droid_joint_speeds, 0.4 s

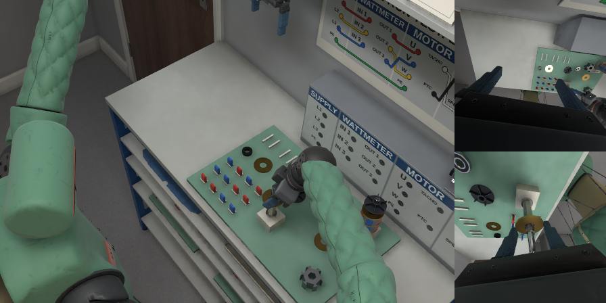R joints -46 134 53 123 139 -59 113, 582 -111 135, -22 39 -89, -87 -50 0, 53. L joints 138 36 -117 87 -54 97 -136, 777 219 399, 0 0 -100, 0 -100 0, 110. Torso joints 511. Camera 94 -678 1246, 33 53 -78, 85 -53 0

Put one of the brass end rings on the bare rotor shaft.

[-0.12, 0.01, -0.07, 0.04, -0.13, 0.14, -0.01, 0.61, 0.00, 0.00, 0.00, 0.00, 0.00, 0.00, 0.00, 0.00, 0.000]
